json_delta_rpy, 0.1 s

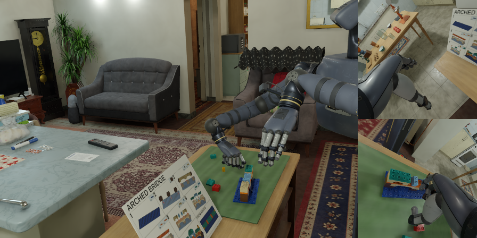R 378 -364 97, 1 0 -100, -45 89 0, 29, tips 16 17 107, 16 78 107, 6 44 74, -10 40 66, -21 39 60. L 532 161 395, 0 0 -100, -91 -42 0, 96, tips 15 12 123, 21 -106 124, 4 -106 125, -13 -107 122, -28 -104 102. Base. Camera 1082 935 792, -31 -90 -29, -94 35 -6

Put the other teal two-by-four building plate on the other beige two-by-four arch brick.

{"right": {"position": {"x": 15.1, "y": 2.6, "z": -2.7}, "rotation": {"roll": 0.0, "pitch": -0.1, "yaw": -7.9}}}
